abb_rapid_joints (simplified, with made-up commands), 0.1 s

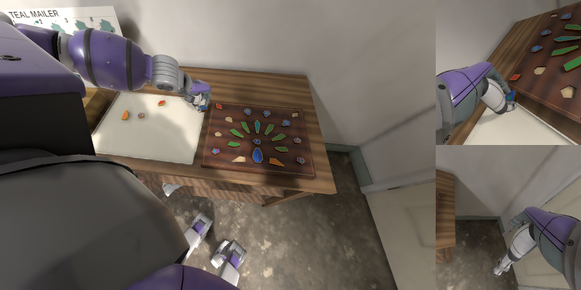R joints 120 93 -67 130 -100 84 -134, 401 -359 342, 1 0 -100, 99 -17 1, 96, tips 15 -12 123, 21 106 124, 4 106 125, -13 107 122. L joints 86 86 -89 122 38 -41 57, 428 337 75, 0 0 -100, -100 5 0, 12, tips 15 -27 124, 15 -63 125, 6 -45 63, -10 -43 56. Torso joints 433. Base. Head 37 62. Camera 137 39 517, 38 29 -88, 61 -79 0
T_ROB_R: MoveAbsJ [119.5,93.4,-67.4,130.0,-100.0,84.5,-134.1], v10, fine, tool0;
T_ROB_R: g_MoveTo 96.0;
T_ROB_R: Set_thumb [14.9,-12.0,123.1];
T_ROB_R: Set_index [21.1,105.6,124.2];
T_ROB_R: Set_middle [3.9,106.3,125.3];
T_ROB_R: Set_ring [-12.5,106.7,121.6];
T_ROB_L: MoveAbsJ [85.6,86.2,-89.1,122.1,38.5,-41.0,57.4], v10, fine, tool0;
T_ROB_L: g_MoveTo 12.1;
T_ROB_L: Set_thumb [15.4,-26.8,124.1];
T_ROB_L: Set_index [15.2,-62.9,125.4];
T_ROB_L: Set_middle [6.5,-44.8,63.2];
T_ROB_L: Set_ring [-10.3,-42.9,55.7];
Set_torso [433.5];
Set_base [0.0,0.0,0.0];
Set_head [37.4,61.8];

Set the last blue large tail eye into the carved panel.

T_ROB_R: MoveAbsJ [119.6,93.4,-67.4,130.0,-100.0,84.5,-134.1], v10, fine, tool0;
T_ROB_L: MoveAbsJ [96.0,79.3,-97.5,117.7,51.9,-35.1,34.5], v500, fine, tool0;
T_ROB_L: g_MoveTo 0.0;
T_ROB_L: Set_thumb [17.2,-45.3,119.0];
T_ROB_L: Set_index [18.1,-45.1,119.1];
T_ROB_L: Set_middle [6.4,-44.8,63.1];
T_ROB_L: Set_ring [-10.3,-42.9,55.6];
Set_head [37.3,61.7];
